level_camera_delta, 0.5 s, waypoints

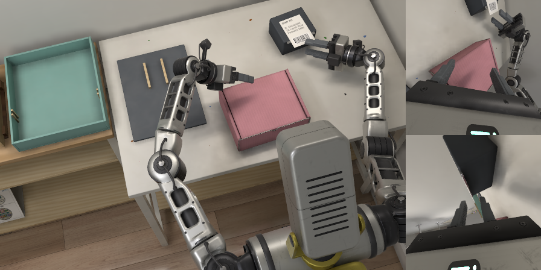R 256 1365 967, -88 21 43, 10 96 -25, 31. L 25 1304 814, 68 69 23, 72 -58 -38, 81. Base. Camera 1446, -6 90 44, 100 6 0

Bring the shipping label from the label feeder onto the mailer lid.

R491500521500500500500 L500500500500500500500 B500500500
